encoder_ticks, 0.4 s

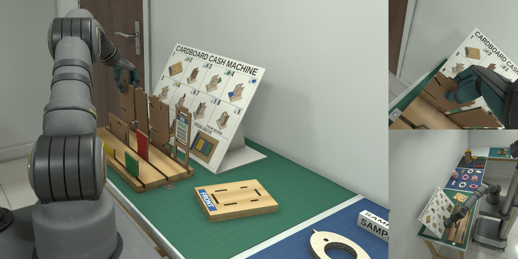R joints -66 46 -1 56 -37 59 81, 385 518 130, 4 14 -99, 100 2 4, 9, tips 13 29 105, 18 50 106, 3 51 106. Torso joints 486. Base. Camera -80 -546 473, 52 76 -38, 83 -55 3
1294,2571,2039,2684,1625,2714,2974,9,13,29,105,18,50,106,3,51,106,486,0,0,2048

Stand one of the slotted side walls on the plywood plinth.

1294,2571,2039,2684,1625,2714,2973,0,13,35,105,18,42,106,3,44,105,486,0,0,2048
